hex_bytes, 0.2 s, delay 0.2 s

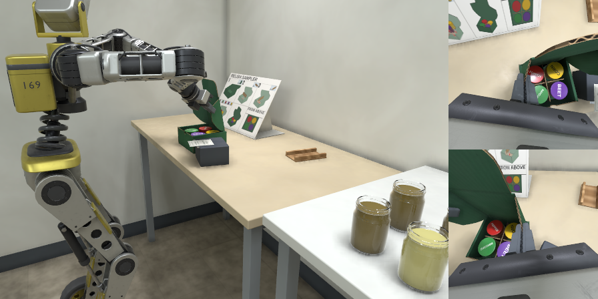R -51 273 1297, 54 61 58, 76 -7 -64, 2. L -124 270 1461, 52 84 12, 12 7 -99, 2. Base. Camera 1250, 0 32 95, 100 0 0

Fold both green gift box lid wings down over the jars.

7B47947EA6CE89193DFFF7B28497FD8CD8A2679FFF800800800
